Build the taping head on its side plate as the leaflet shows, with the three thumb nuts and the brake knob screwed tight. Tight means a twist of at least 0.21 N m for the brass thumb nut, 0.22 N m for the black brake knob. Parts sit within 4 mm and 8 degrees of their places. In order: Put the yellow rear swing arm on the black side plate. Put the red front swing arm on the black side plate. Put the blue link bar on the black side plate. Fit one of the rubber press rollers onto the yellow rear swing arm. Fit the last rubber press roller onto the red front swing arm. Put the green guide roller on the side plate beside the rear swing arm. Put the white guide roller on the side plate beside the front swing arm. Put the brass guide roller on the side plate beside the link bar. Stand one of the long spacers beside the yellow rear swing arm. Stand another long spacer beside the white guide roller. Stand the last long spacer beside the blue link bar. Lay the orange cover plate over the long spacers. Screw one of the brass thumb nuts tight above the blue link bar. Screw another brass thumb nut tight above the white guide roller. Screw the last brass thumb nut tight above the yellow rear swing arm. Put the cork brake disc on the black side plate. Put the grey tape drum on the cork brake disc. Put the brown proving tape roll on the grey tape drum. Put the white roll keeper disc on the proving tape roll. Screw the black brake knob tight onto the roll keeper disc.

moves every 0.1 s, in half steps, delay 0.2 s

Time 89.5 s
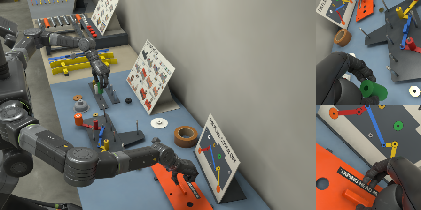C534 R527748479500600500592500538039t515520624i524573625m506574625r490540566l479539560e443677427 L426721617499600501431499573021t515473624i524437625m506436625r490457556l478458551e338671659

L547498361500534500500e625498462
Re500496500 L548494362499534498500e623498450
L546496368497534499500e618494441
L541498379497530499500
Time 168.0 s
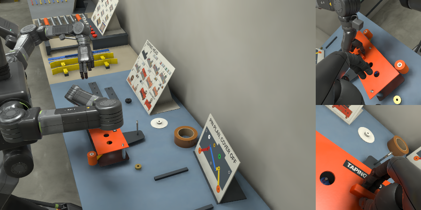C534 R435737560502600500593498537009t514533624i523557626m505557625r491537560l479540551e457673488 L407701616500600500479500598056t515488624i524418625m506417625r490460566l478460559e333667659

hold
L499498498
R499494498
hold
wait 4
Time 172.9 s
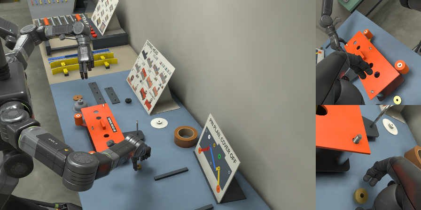C534 R479758514500600500522500598047t515516624i524578626m507577626r490540566l479539560e442681426 L407700616500600500479500598056t515488624i524418625m506417625r490460566l478460559e333667659

Rt500504500i500494500m500494500
Rt500504500i500494500m500494500
Rt500504500i500494500m500494500
Rt500504500i500494499m500494499
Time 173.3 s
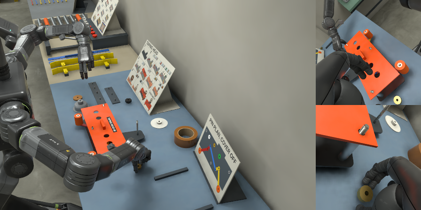C534 R479762513500600500522500598035t515520624i524571626m507569626r490540566l479539560e443683427 L407700616500600500479500598056t515488624i524418625m506417625r490460566l478460559e333667659

Rt500505500i500493499m500493499
Rt500505500i500494500m500494500
Rt500504499i499499500m500499499
Rt501511498i499497499m499497498r500500498l500500498
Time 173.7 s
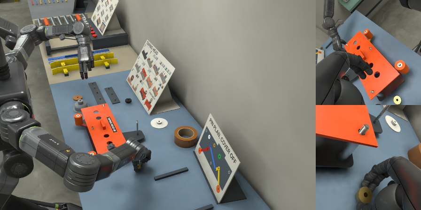C534 R479762513500600500522500598024t515524625i524564625m507562626r490540566l479539560e443683427 L407700616500600500479500598056t515488624i524418625m506417625r490460566l478460559e333667659

Rt501517495i499494497m499494496r500500497
Rt502518495i499492497m499492496r500500497l501500497
Rt502518495i498490497m500491497r500500497
R498498501r500500497l501501497
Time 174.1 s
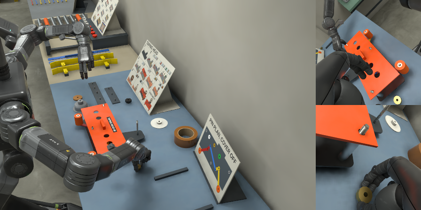C534 R479762513500600500522500598022t515526624i524563626m506562625r490540564l479539558e443683427 L407700616500600500479500598056t515488624i524418625m506417625r490460566l478460559e333667659

Ri498489497r500500497
R498488501r500500497l500500498
R499470498r500501497l500500498
R499444498e494474489
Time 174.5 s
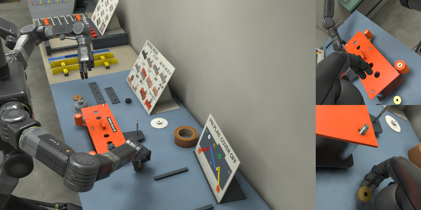C534 R479762513500600500522500598021t515527624i524563625m506561625r490540561l479540555e443683427 L407700616500600500479500598056t515488624i524418625m506417625r490460566l478460559e333667659

R500422500e494464488
R498410501500490500500r499501498l500501499
R496402502500472500500
R488404506500450500500
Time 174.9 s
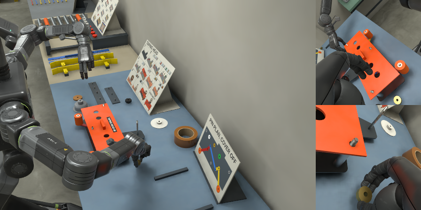C534 R479753513500600500522500598021t515526624i524563626m506561625r490541558l479540553e442679425 L407700616500600500479500598056t515488624i524418625m506417625r490460566l478460559e333667659

R479414516500434500500r500501499l500501499
R463434528500424500500
R449452540500420500500e534492552
R435472548500418500500e538492564
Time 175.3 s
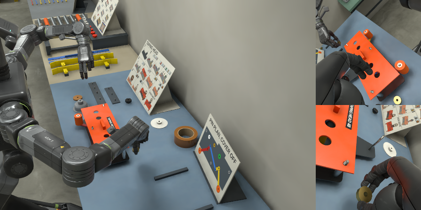C534 R477735515501600500492500600021t515526624i524563626m506561625r490542556l478541552e442675426 L407700616500600500479500598056t515488624i524418625m506417625r490460566l478460559e333667659

R432486551500418500500e540496572 Le500500500
R429496550499418503500e540504581
R429500550499420503500e537506584 L497500499
R430494552500420500500
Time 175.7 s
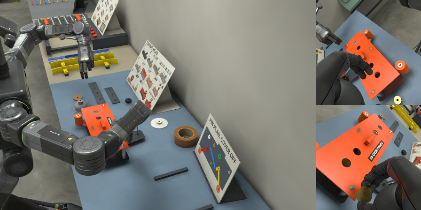C534 R466728524501600501441500581021t515526624i524563626m506561625r490542556l478542551e449673437 L407700616500600500479500598056t515488624i524418625m506417625r490460566l478460559e332666659

R429498550500420500500
R429496550500420500500
R429500550500422500500e517500606
R429500550500420500500e511496612
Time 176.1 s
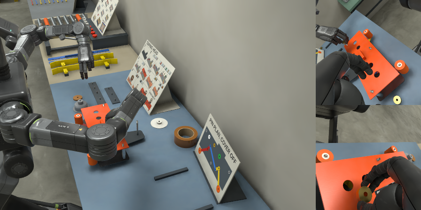C534 R452728534500600500407500537021t515526624i524563626m506561625r490542556l478542551e456675455 L407701616500600500479500598056t515488624i524418625m506417625r490460566l478460559e333668659

R431498549500422500500e503494614
R430498548498422501500t501517496r500501500e496498613
R434496546500426500500e488498608
R440502540500444500500e485502589
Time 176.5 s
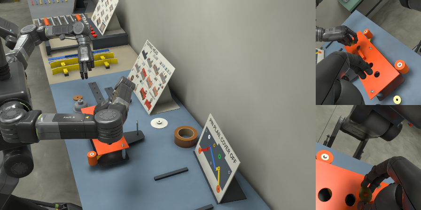C534 R438728544500600500401500483021t515526624i524563626m506561625r490542556l478542551e458675477 L407701616500600500479500598056t515488624i524418625m506417625r490460566l478460559e333667659

R449504536500470500500
R465510523
R479514511
R490512503
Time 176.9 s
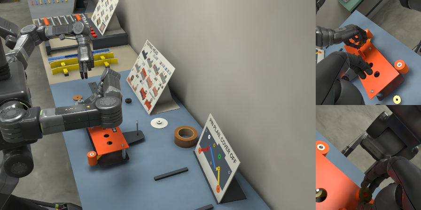C534 R427728553500600500415500447021t515526625i524563625m506561625r490543556l478542551e456675495 L407700616500600500479500598056t515488624i524418625m506417625r490460566l478460559e333667659

hold
hold
hold
hold
